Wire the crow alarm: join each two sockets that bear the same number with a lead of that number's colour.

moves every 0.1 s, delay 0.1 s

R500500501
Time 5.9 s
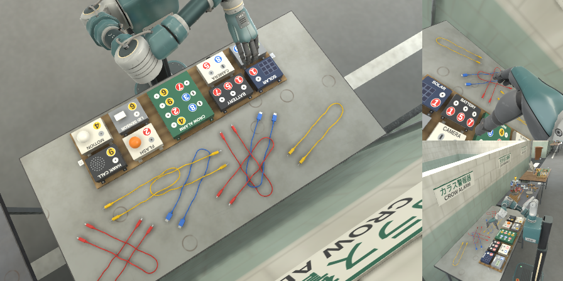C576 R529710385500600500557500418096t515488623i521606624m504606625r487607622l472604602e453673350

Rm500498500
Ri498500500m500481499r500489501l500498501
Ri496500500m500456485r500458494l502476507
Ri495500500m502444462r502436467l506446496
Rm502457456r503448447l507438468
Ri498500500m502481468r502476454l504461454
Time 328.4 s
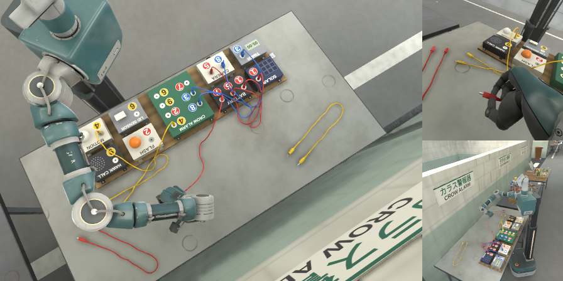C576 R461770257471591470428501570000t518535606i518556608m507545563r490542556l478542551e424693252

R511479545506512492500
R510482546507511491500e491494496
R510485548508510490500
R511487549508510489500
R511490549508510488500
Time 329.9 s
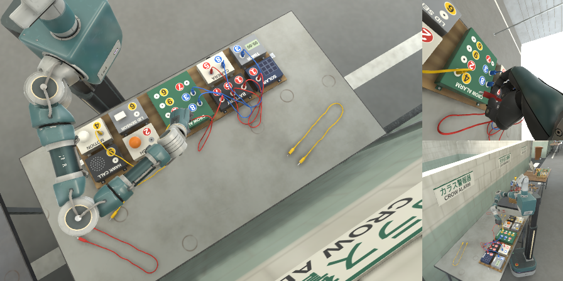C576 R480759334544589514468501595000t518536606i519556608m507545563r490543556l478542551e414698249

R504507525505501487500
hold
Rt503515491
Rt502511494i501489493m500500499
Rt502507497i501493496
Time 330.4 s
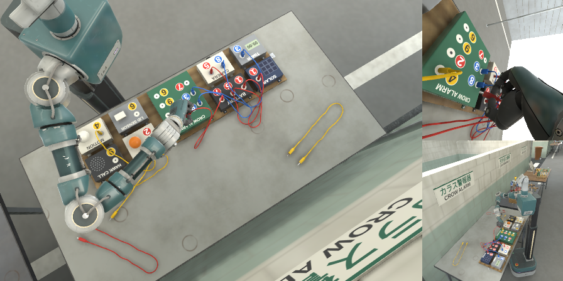C576 R482761343557580518469500595000t518536606i520556608m507545563r490543556l478542551e414704251

Ri499492495
R500501502t502507496
hold
hold
Ri501493496m500500501
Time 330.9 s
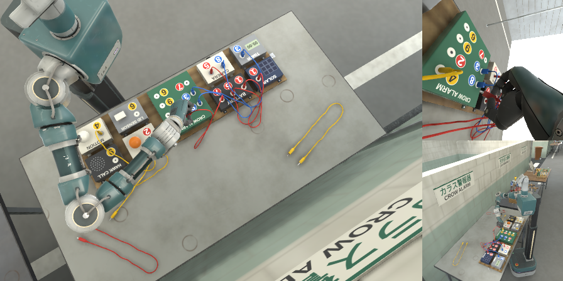C576 R483762343557580518469500595000t519535606i519556608m507545562r490543556l478542551e415704251

hold
hold
B498504495
B493512486
R499500503 B488522473
B483532462
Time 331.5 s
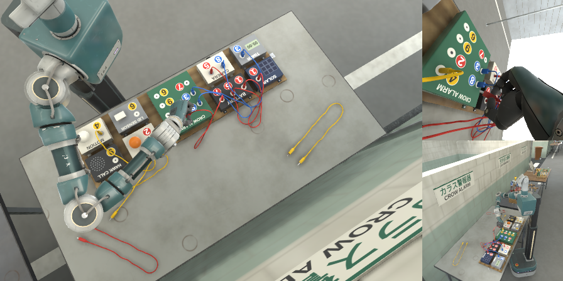C576 R482762343557580518471500596000t519535606i519556608m507545563r490543556l478542551e412704253

B478541451
B474549443
B472554436
B471558432
B471560429
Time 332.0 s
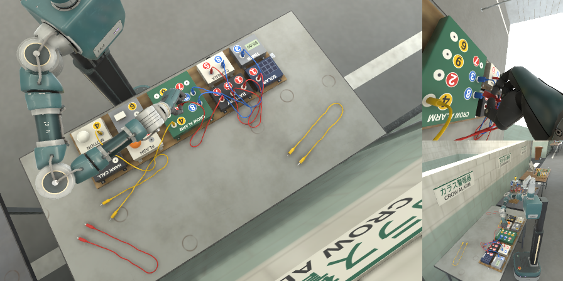C576 R474762354560580506489500599000t519535606i519556608m507545563r490543556l478542551e390704277

B471560429
B472558431
B473554436
B475549441
B478542449
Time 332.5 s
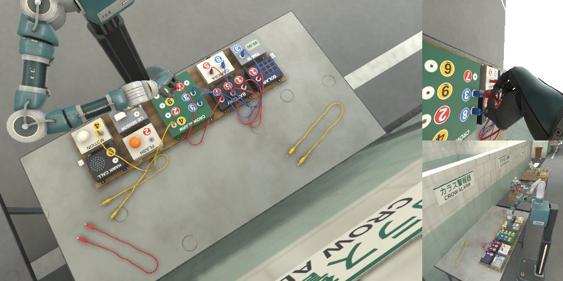C576 R468762369559580491515500599000t519535606i519556608m507545563r490543556l478542551e366704317

B482534459
B487525470
B492515481
B497506493
hold
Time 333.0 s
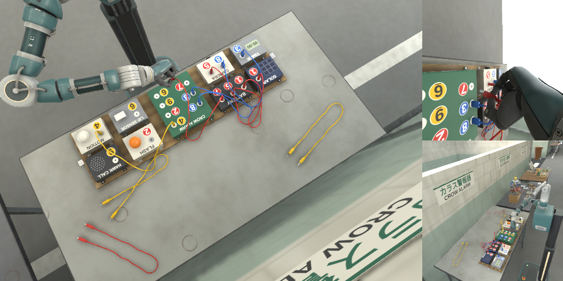C576 R466762378557580483529500596000t519535606i519556608m507545563r490543556l478542551e357704341

hold
hold
hold
hold
hold
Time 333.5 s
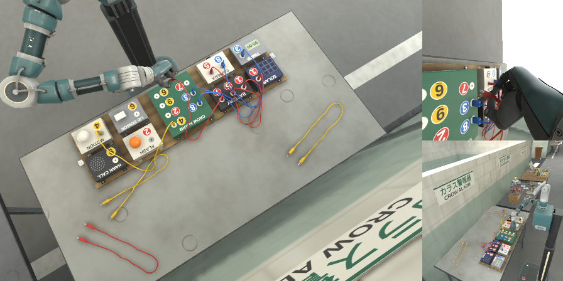C576 R466762378557580483529500596000t519535606i519556608m507545563r490543556l478542551e357704340

hold
R502502503499500498500
R513511512496501490500
R524520521493502480500
R525526521492502477500t500508496i502492495
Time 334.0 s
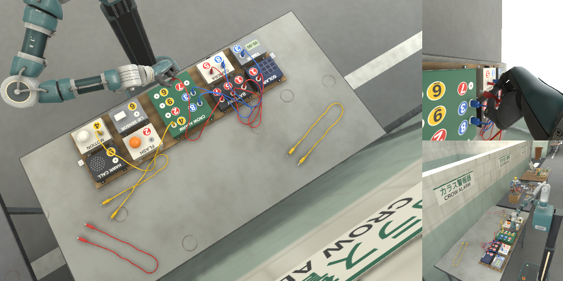C576 R468763379562576480529501596000t519535606i519556608m507545563r490543556l478542551e358706341

R518527516493502479500t500510495i502490494
R510525510495501485500t500512494i502489493
R505520505497501491500t501513493i503487492
R503511501498501496500t501512494i502488493
R501504501499500498500t501507496i498492495m500500499
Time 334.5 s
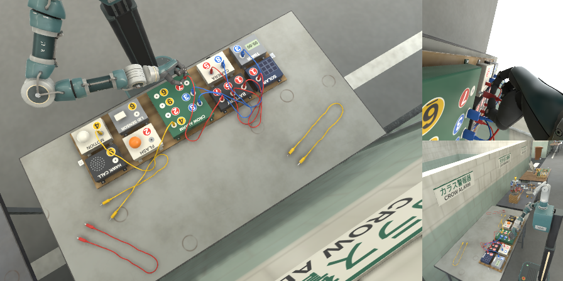C576 R477775386581551472533500595000t518535606i522556608m507545563r490543556l478542551e358724350

Rt501507497i502493496
hold
hold
hold
hold
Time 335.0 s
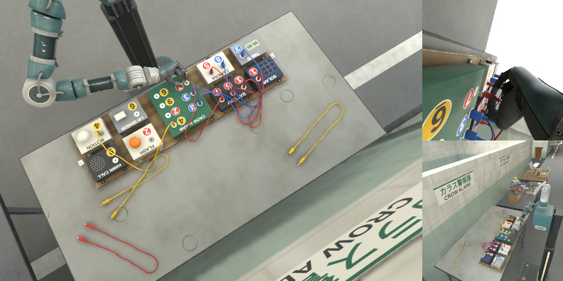C576 R477776385582550472533500595000t518535606i520556608m507545562r490543556l478542551e358725351

R500499501
hold
hold
hold
R505502503495500496500t501508496i500492495m500500501
R508505505491499493500t501509496
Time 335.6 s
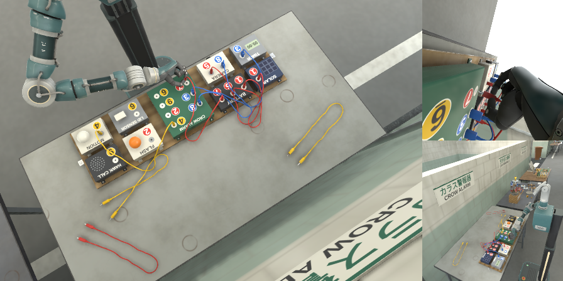C576 R477776385582550472533500595000t518535606i520556608m507545562r490543556l478542551e358725350

R506504505493499495500t501510495i501491494
Rt501509496i502492495
hold
hold
hold
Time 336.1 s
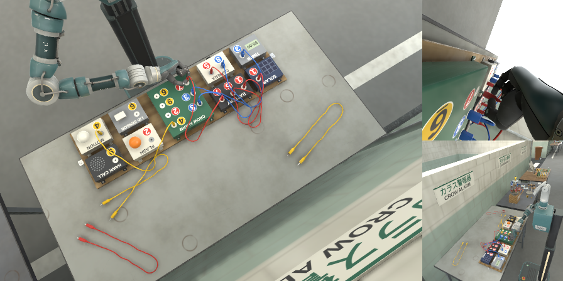C576 R480777386585542469532506595000t518535606i519556608m507545563r490543556l478542551e357730354

hold
R501501501499500499500
R501502501498500499500
R501503501
R500504502
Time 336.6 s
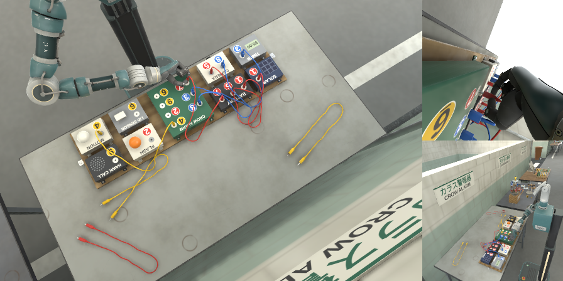C576 R480777386586540468532506594000t518535606i520556608m507545563r490543556l478542551e357730355

R500503502
hold
Rt502510494i501489493
Rt502512493i502488492
Rt502514492i501486490
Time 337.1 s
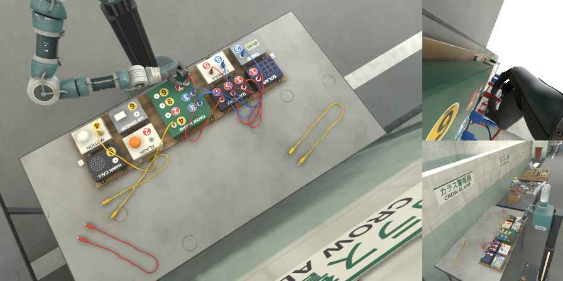C576 R480778386586540468532507594000t518535606i521556608m507545563r490543556l478542551e358731355

R498501501
R497501502i503487491
R497501502t503513493i503487492
R497502502500500501500t502512494i502488493
R496502502
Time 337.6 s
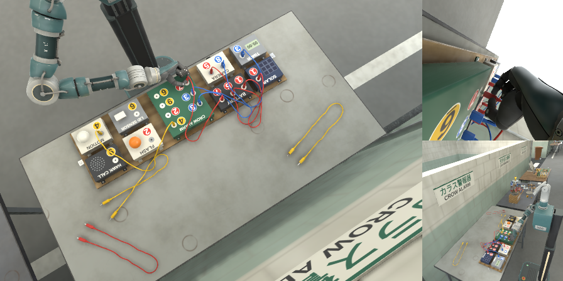C576 R479778386586540468532507594000t518535606i519556608m507545563r490543556l478542551e357730355

R496502501i502489493
R497502500500500501500t502511494
Rt502510495i499487491
Ri496486489
hold
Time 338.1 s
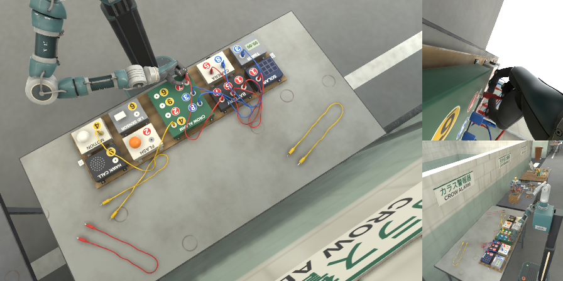C576 R478779387586541468532506595000t518536606i524557610m507545563r490543556l478542551e356730355

Ri501487491
Rt503508496i502489492
Rt502509496i501488492
Rt502509496i499487491
Ri495486490
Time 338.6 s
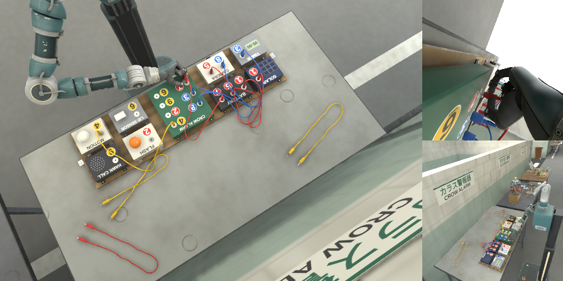C576 R478779387585541468532506595001t519536606i526557609m507545563r490543556l478542551e356730355

Rt500508496i497494497
Ri500494498
Rt499498502i499501503m499498511r500497510l501497509
Rt499502502i499500502
Rt499503502
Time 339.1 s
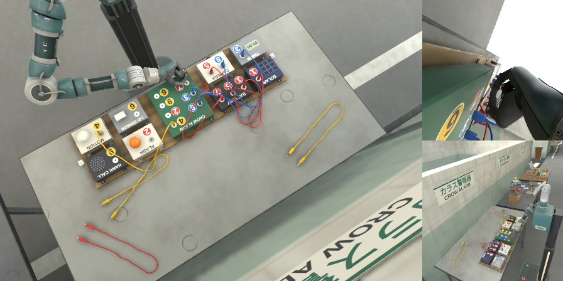C576 R478779386585541468532507594000t518540605i521550606m507544565r490542557l478541552e356730355

Rm500501503r500500503
R501500502503500500500t501502498i501497498m500501500r500500499l500500499
R501500501505500501500t501502498i501496498m500500498r500500497l500500498
Rm500500497l500500497
R501500501501500500500m500500497r500500497
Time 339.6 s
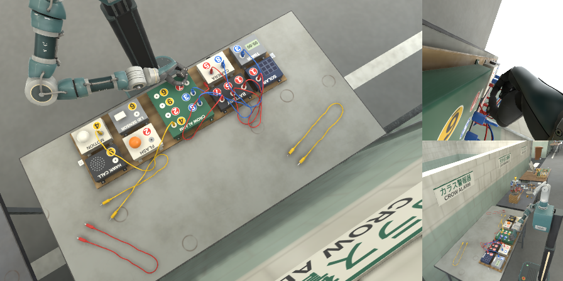C576 R478779386585543470532503595000t517540607i519552608m506543573r490540564l479539558e357728353

Rm500500497r500501498l501501498
hold
R500495501t500501499i500499499m500500499l500501499
R500486501t500496499i499505500m500500502r500500501l500500501
R501475502t500490501i498512500m500500504r500500502l500499503
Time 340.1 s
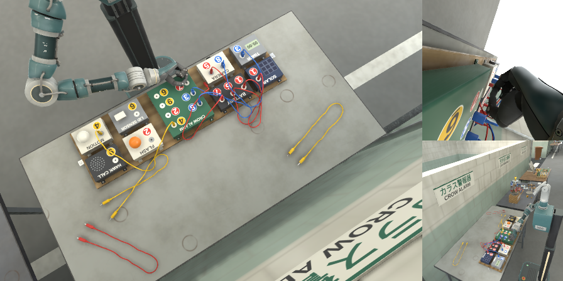C576 R478778386585543470532502595000t517540607i520551608m506543569r490541561l479540556e357727352

R501467502t500488501i498514500m500500505r500501503l500499504
R501461501m500500502r500500502
R501456501t500496499m500500502r500500502
R501463502t500499499
R500481502r500499501
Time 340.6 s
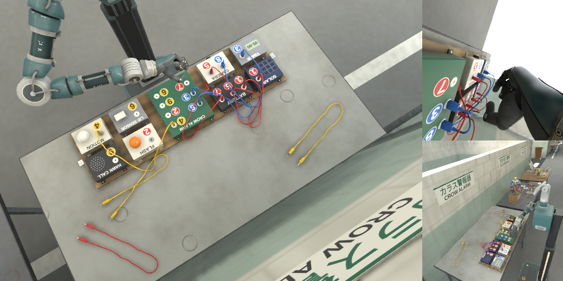C576 R478760386585543470532503595012t517528607i517566608m506543573r490541564l478539559e355723351

Rr500499501
hold
hold
Ri500499500
hold
R501500502
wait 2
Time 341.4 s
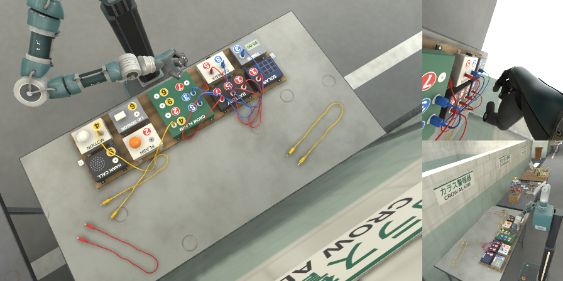C576 R478756386585543470532503595011t517528606i517566608m506543574r490540566l478539560e354722350

hold
R509501499502501504500
R517502495504502509500
R520503494506504516500
R517503495508506522500
R515503496510508524500
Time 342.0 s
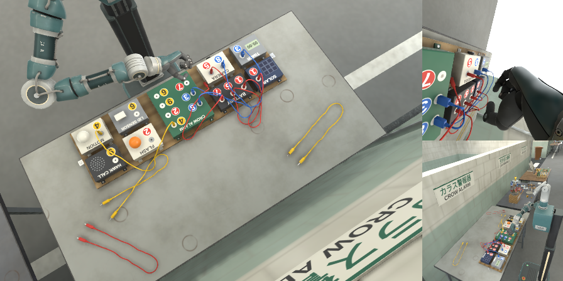C576 R483757384578556471534502594011t517528606i517566608m506543574r490540566l478539560e363722347

R515503496511510523500
R515504496512513521500
R515505496512515519500
R514506496512517518500
R514507495512519516500
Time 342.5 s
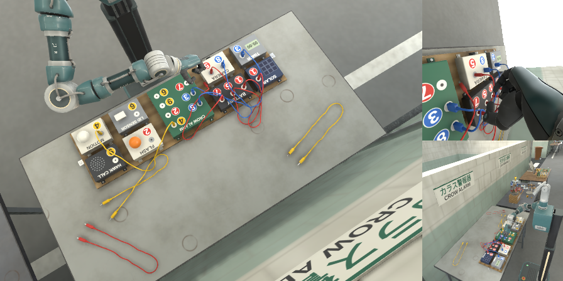C576 R490761381542587474552500585011t517528606i517566608m506543574r490540566l478539560e383721343

R513508495511520513500
R512509496511522511500
R511509497510524508500
R511509497509524506500
R509510498509525505500
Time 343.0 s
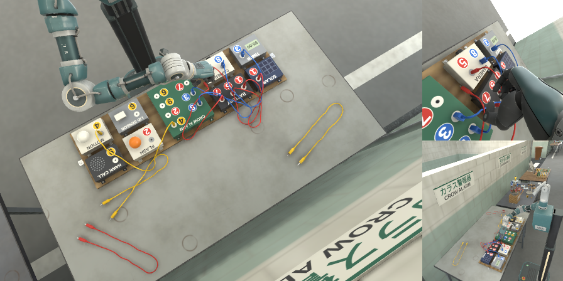C576 R496766379511598484580500559011t517528606i517566608m506543574r490540566l478539560e394724346

R508511497508526503500
R506511498506526502500
R504511499505527501500
R504510500504527500500
R503511500503526500500
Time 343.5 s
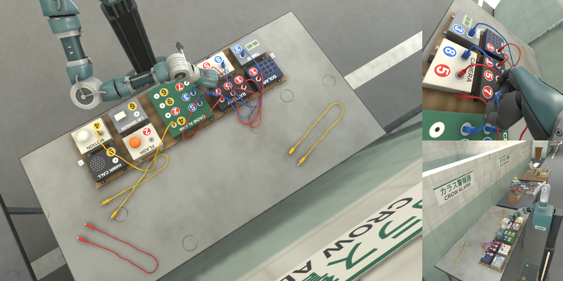C576 R499772377500600496599500516011t517528606i517566608m506543574r490540566l478539560e396732352

R502512500502521500500
R501512501501515499500
R501508501500508499500
R500503501500503500500
R500500501
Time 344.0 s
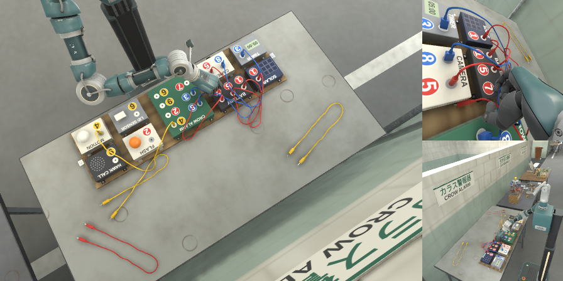C576 R500777377500600500598500482011t517528606i517566608m506543574r490540566l478539560e396740359

hold
hold
R501502502
R501504502
R500506501
R500506501
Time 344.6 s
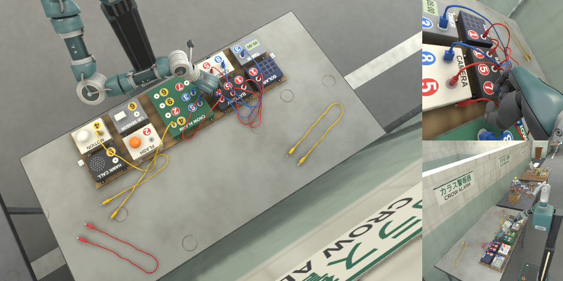C576 R500778377500600500598500482011t517528606i517566608m506543574r490540566l478539560e396740359

R501506501
R501506502
R501506502
R500506501
R500506501
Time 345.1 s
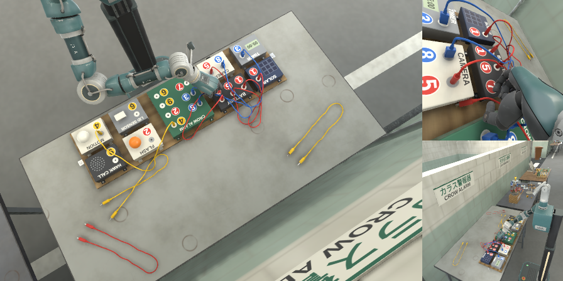C576 R500782377500600500598500482011t517528606i517566608m506543574r490540566l478539560e396741360

R500506501
R501505501
R501505501
hold
hold
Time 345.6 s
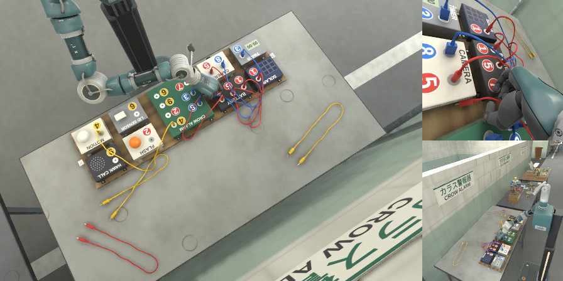C576 R500785377500600500598500482011t517528606i517566608m506543574r490540566l478539560e395742361

hold
hold
R500500501
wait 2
R500500501
R500501501t500503500i500497500
Rt500505500i500495500
hold
Ri500495500
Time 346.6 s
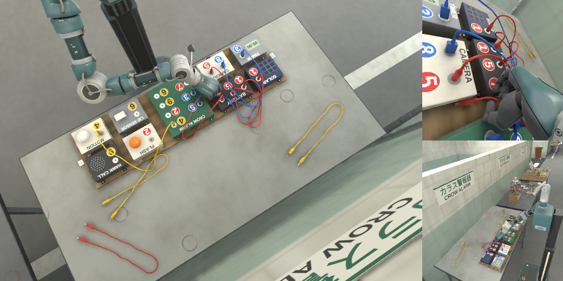C576 R500785377500600500598500482008t517530606i518563608m506543574r490540566l478539560e395742361

Rt500502500i501495500
Ri501495500
Rt500502500i501495500
Rt500503500i500495500
Rt500503500i500495500
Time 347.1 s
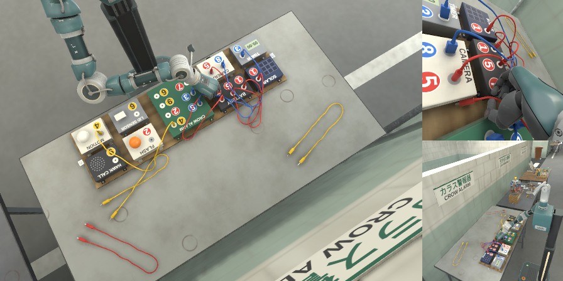C576 R500785377500600500598500482001t517534606i519556608m506543574r490540566l478539560e395742361

Rt500503500i500495499
Rt500504500i501495499
Ri501495498
Rt500505499i501495498
Rt501504497i501495496m500500499
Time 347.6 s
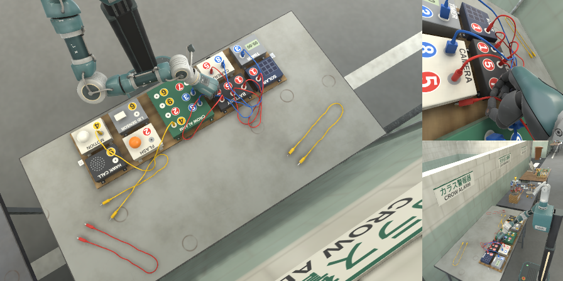C576 R500785377500600500598500482000t517537607i519552609m506543575r490540566l478539560e395742361

Rt501509495i502491494m500500497r500500497l501500497
Rt502512492i503488491
Rt502512493m500500497r500500497
R500498501m500500497r500500497l501500497
R500494501t501511494m500500497r500500497
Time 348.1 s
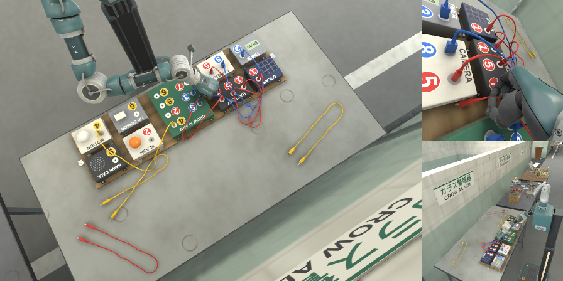C576 R500785377500600500598500482000t518538606i519551608m506543572r490540563l479539557e395742361

R500487501m500500497
R501479501500501500500m500500497r500500497l500500498
R501468498500505500500m500500497l500500498
R501458496500511500500i502489493m500500497r500501497e511489492
R501452490500515500500m500500497l500501498
